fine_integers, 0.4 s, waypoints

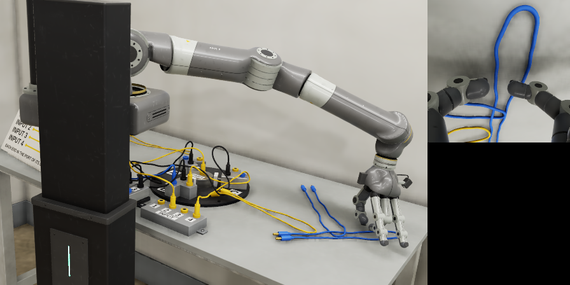R 331 -631 21, -13 9 -99, -78 -62 5, 22, tips 0 -24 158, 30 123 159, 0 21 160, -30 123 158. Base. Camera -1023 -729 636, 88 38 -30, 41 -91 6
33095,-63112,2122,-28005,13581,2453,2203,0,-2393,15764,3034,12283,15872,0,2140,15964,-3034,12329,15828,0,0,0

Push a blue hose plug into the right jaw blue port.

33186,-63260,290,-28015,13636,2344,2185,0,-2378,15767,3034,12528,15634,0,2223,15942,-3034,12628,15529,1,-1,4
